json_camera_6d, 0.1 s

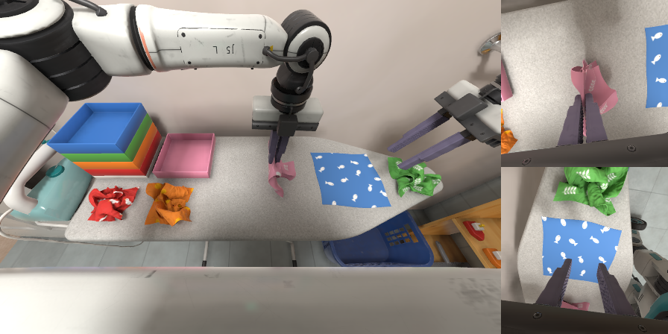R 382 -28 426, -34 54 77, 0 82 -57, 45. L 63 -24 445, -3 58 82, 100 3 2, 5. Base. Head 0 55. Camera 1342, 0 -57 -82
{"right": {"position": [0.382, -0.028, 0.426], "rotation": [0.941, 0.194, 0.279, 0.002, 0.818, -0.575], "gripper": 0.045}, "left": {"position": [0.063, -0.024, 0.445], "rotation": [0.010, -0.817, 0.577, 0.999, 0.028, 0.021], "gripper": 0.005}, "base": [0.000, 0.000, 0.000], "head": [0.001, 0.959]}

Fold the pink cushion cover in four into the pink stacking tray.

{"right": {"position": [0.382, -0.028, 0.426], "rotation": [0.941, 0.194, 0.278, 0.001, 0.818, -0.575], "gripper": 0.045}, "left": {"position": [0.040, -0.046, 0.428], "rotation": [0.009, -0.816, 0.578, 0.998, 0.039, 0.040], "gripper": 0.004}, "base": [0.000, 0.000, 0.000], "head": [-0.001, 0.958]}
